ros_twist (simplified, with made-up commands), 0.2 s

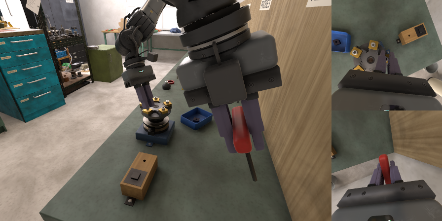R 576 -219 278, 41 2 -91, 91 -1 41, 21. L 328 55 153, 40 -27 -88, -55 -84 0, 12. Base. Camera 526 -423 424, -24 84 -50, 96 28 1

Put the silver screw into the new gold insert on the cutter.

right_twist: {linear: {x: 0.000, y: 0.000, z: 0.000}, angular: {x: 0.00, y: 0.00, z: 0.00}}
right_gripper: {position: 0.000}
left_twist: {linear: {x: 0.000, y: -0.001, z: -0.002}, angular: {x: 0.00, y: 0.00, z: 0.00}}
left_gripper: {position: 0.036}
cmd_vel: {linear: {x: 0.000, y: 0.000}, angular: {z: 0.00}}
